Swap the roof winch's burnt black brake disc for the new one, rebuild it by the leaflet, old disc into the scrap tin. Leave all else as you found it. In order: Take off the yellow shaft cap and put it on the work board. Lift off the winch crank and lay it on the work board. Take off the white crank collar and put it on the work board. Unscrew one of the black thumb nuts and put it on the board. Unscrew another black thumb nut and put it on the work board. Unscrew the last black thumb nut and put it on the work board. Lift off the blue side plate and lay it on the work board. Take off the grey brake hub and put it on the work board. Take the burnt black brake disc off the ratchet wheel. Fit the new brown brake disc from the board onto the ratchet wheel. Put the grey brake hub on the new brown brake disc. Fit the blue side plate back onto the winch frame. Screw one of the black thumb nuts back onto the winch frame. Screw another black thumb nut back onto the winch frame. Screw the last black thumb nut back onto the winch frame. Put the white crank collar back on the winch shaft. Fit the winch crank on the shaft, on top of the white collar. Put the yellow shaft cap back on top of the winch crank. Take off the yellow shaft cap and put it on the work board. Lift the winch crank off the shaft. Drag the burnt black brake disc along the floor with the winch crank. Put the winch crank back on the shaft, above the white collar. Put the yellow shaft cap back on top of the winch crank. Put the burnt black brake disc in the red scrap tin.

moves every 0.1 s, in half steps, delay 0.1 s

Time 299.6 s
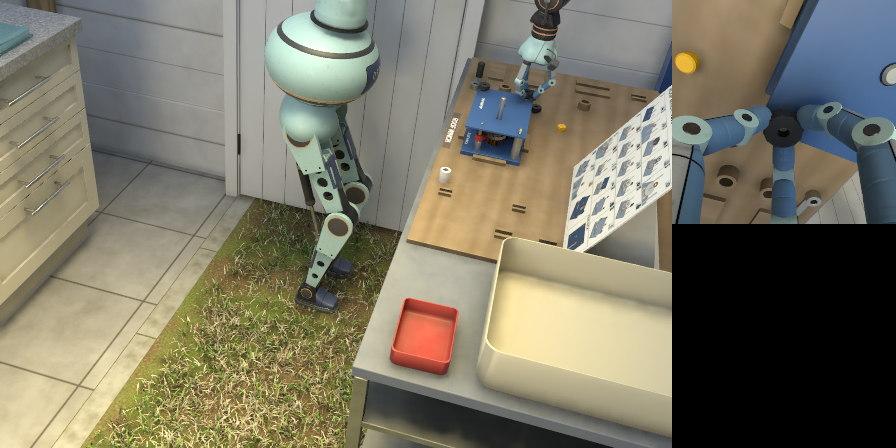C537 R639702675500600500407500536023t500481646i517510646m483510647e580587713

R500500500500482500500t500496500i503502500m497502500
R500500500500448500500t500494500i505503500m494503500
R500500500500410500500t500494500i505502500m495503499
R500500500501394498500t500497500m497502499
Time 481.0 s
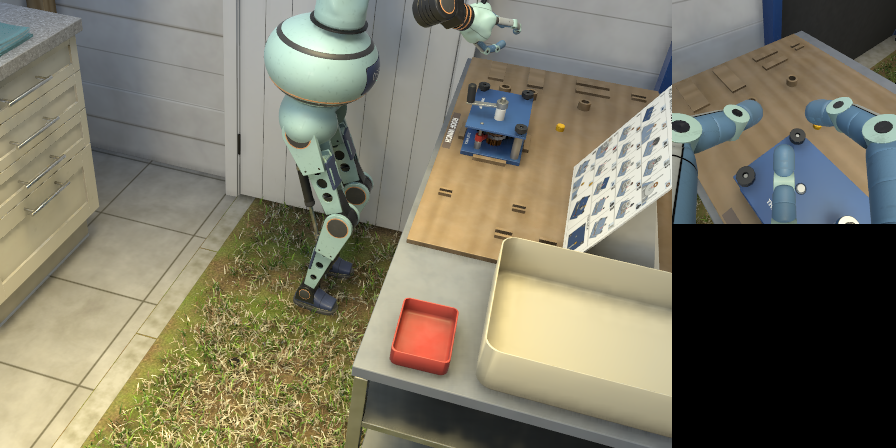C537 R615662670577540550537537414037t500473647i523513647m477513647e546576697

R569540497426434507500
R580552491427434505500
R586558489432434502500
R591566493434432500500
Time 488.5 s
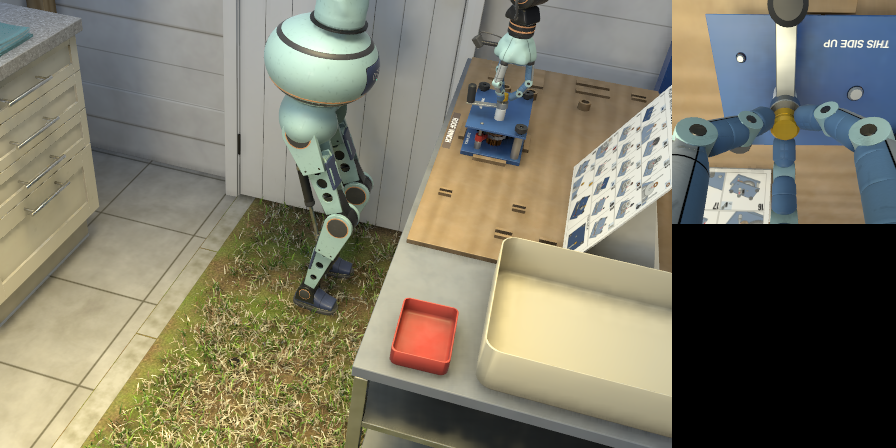C537 R616690645500600500572500569016t500484646i516508646m488507646e567583701

Rt500515492i481488488m517489489
Rt500523487i472483480m526484481
R500504500t500524486i471483478m528483479
R500508500
R500510500t500524485i471482478
R500510500
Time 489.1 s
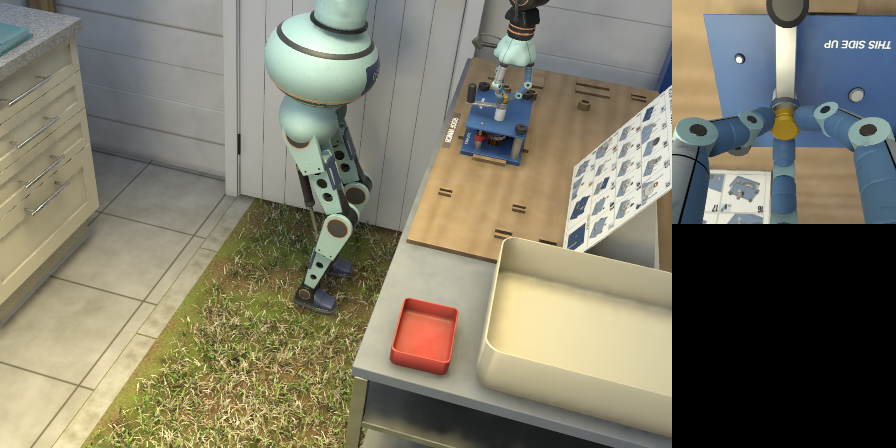C537 R616691645500600500572500569015t500484646i515508646m488507646e567583701

R500512500
R500512500
R500512500
hold
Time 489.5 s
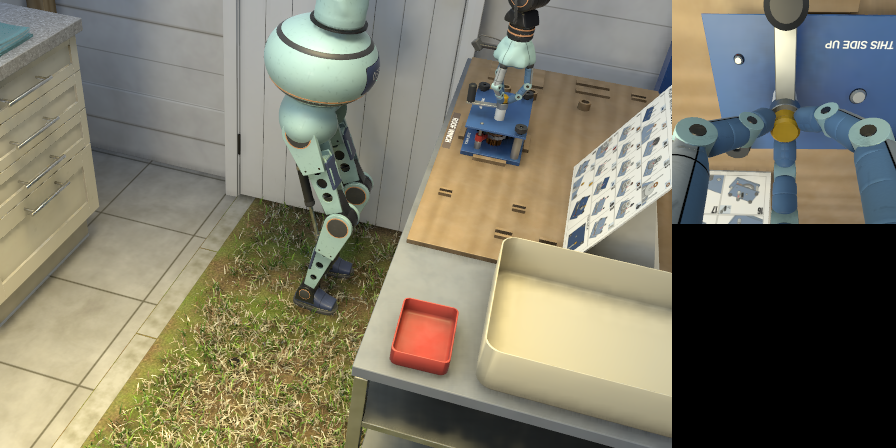C537 R616692645500600500572500569014t500485645i515509645m489507646e567584701

hold
R500504500
R500500500
R500496500
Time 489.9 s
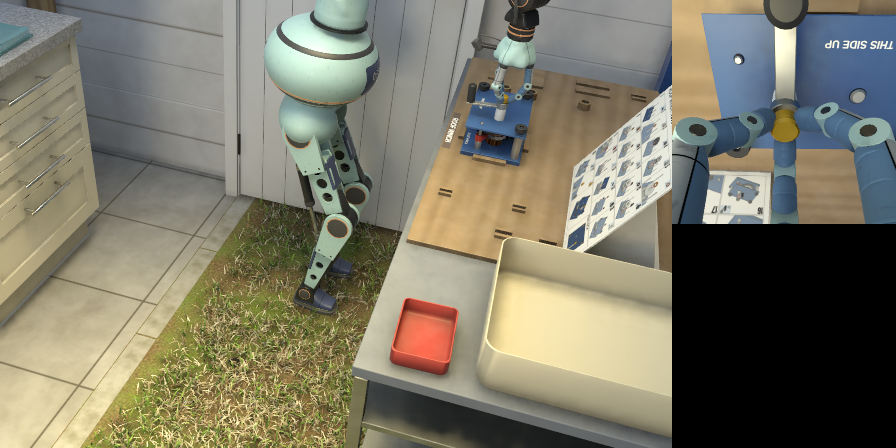C537 R616692645500600500572500569014t500485645i515509645m489507646e567584701

R500494500
R500494500
hold
hold
R500500500
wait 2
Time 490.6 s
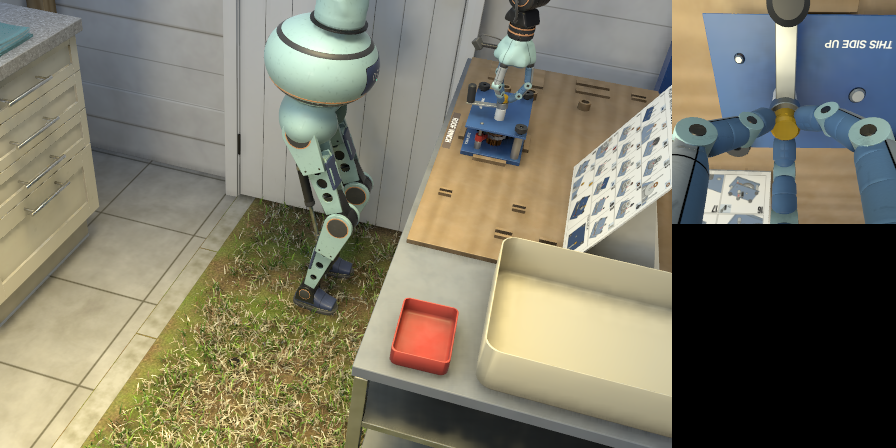C537 R616691645500600500572500569015t500485645i515508646m489507646e567584701

hold
Rt500515493i481488488m517489489
Rt500503499i496498499m503498499
Rt500498500i501501500m499501500
Rt500497500i503502500m497502500
Rt500492499i506504499m491505499
Rt500489500i508505500m488506500
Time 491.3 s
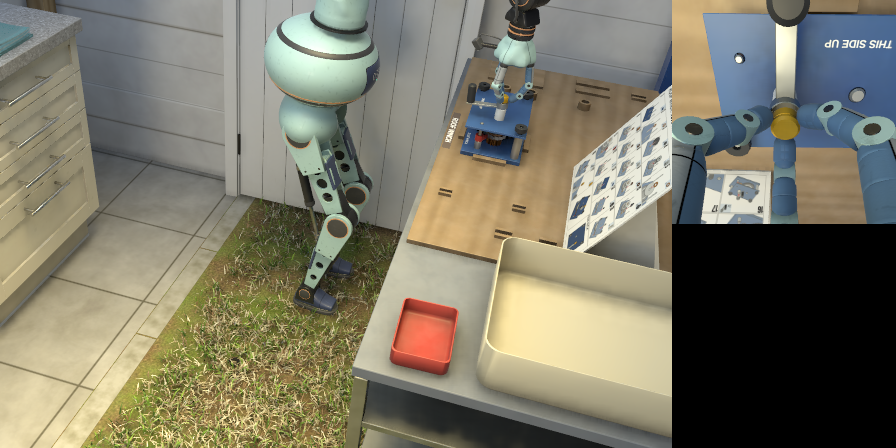C537 R616691645500600500572500569021t500481646i518510646m486509646e567584701

Rt500492500i505503500m491505500
Rt500497501m496502501
hold
hold
hold
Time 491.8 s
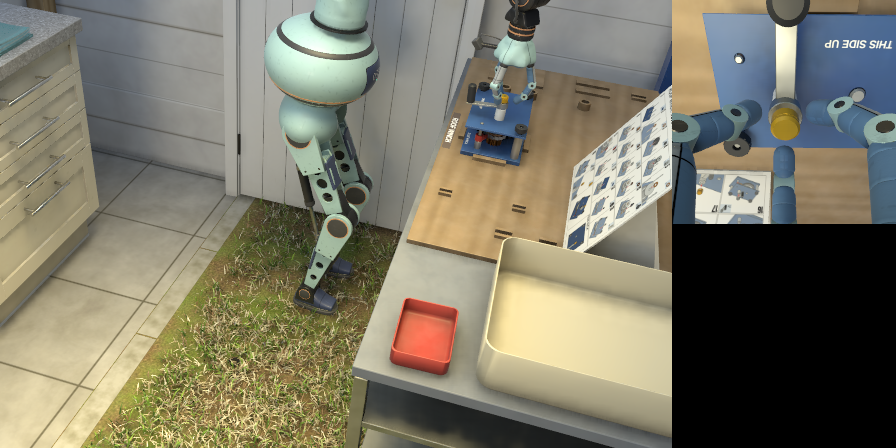C537 R616691645500600500572500569038t500473647i524513646m477514647e567584701

hold
R498478501
R498452501
R500434500
R500428500
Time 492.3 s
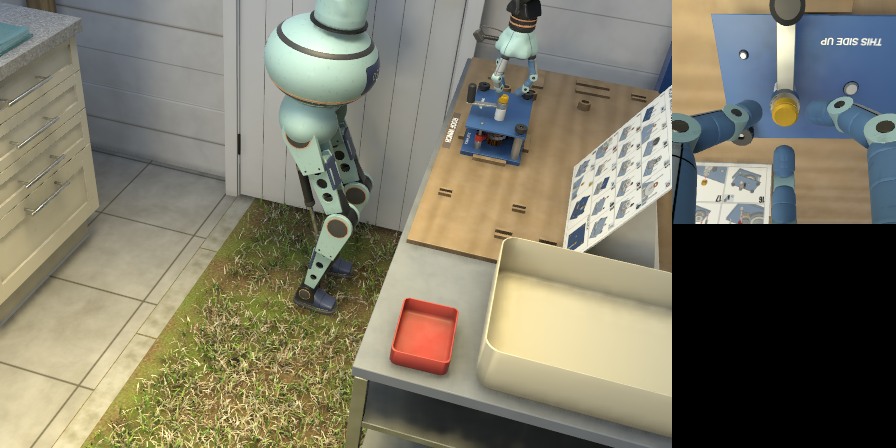C537 R616684645500600500572500569038t500473647i524513646m477514647e566582703

R500442500
R500458500
R500480500
hold
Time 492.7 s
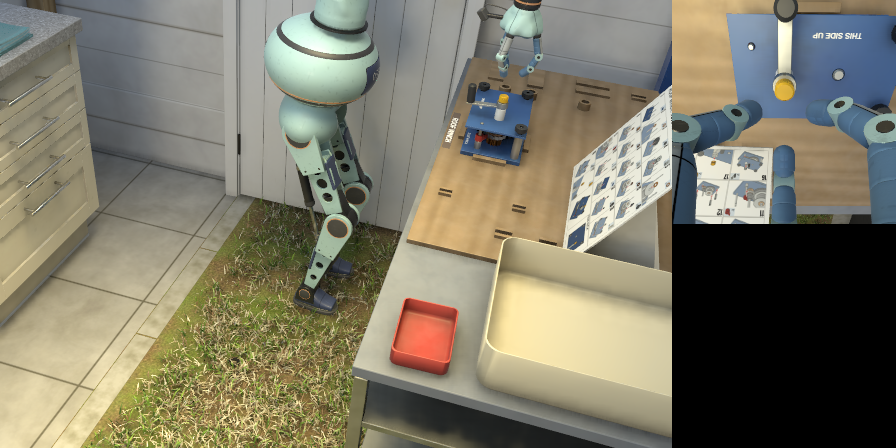C537 R616673645500600500572500569038t500473647i524513646m477514647e563578706

R500500500
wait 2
B500499497
B499498491
R499500498 B499496483
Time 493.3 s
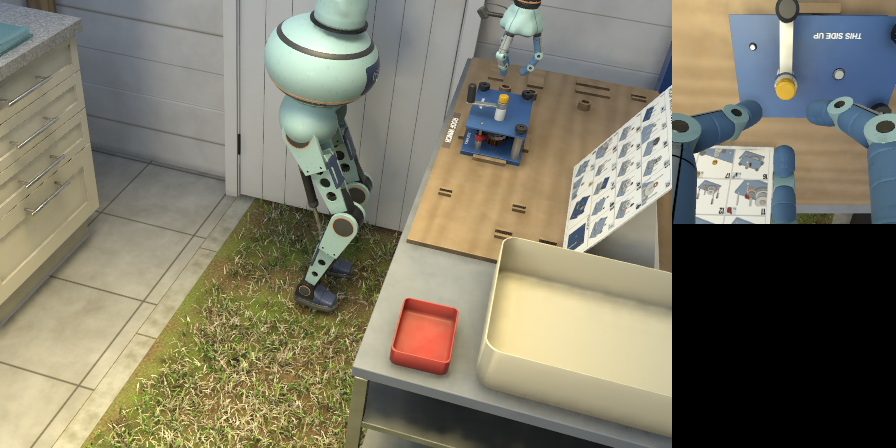C537 R615673644500600500573500569038t500473647i524513646m477514647e562578706

B498495476
B498494470
B497492464
B497491458
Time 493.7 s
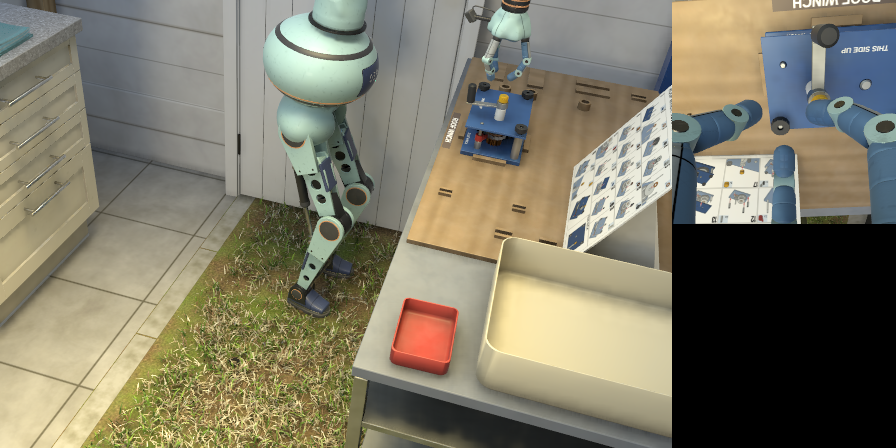C537 R605673635500600500578500563038t500473647i524513646m477514647e558578701

B496489452
B496488447
R500500500 B495487442
B495487436
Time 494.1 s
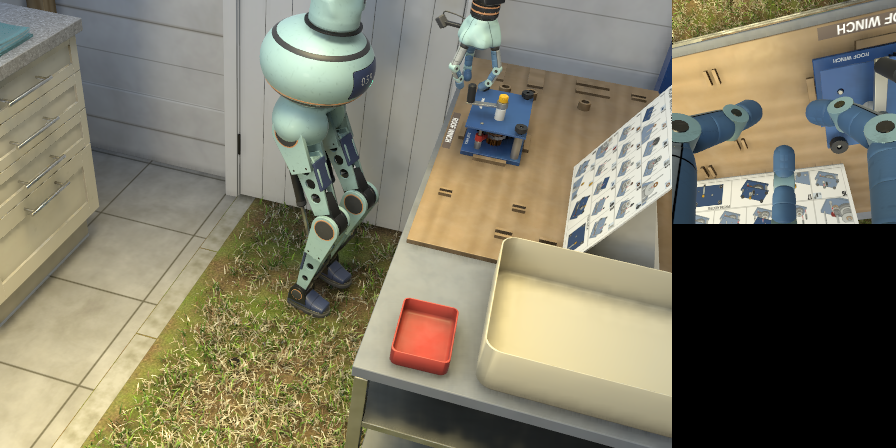C537 R584673620500600500586500551038t500473647i524513646m477514647e549578693

B494486432
B494484428
B494483425
B494483421
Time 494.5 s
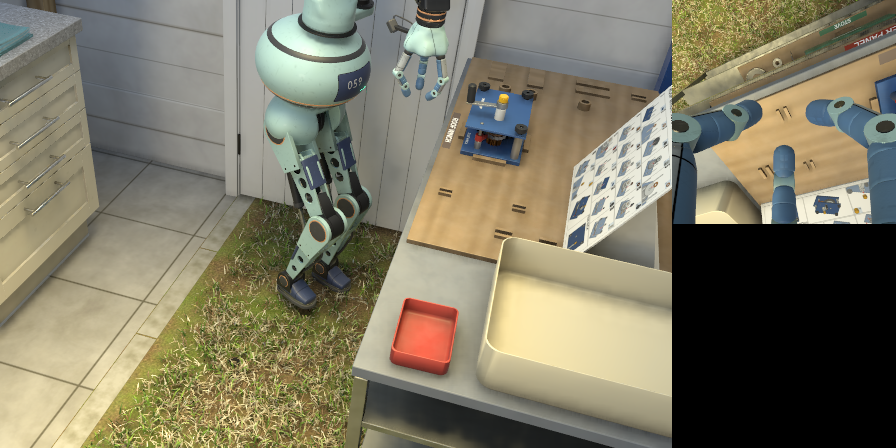C537 R552673605500600500595500532038t500473647i524513646m477514647e533578684

B493483419
R502500501498500499500 B493483418
B493482416
R498500499500500500500 B493482415
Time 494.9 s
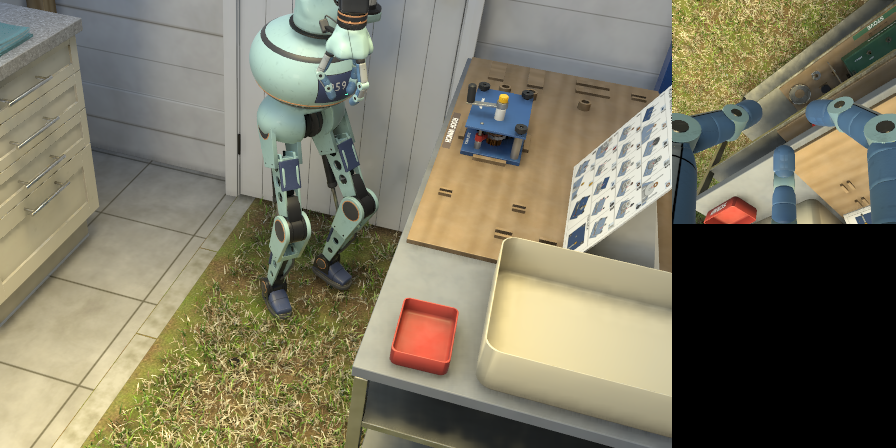C537 R517673597500600500599500511038t500473647i524513646m477514647e512578677

B493482415
B493482417
R501498503 B493482418
B493482419
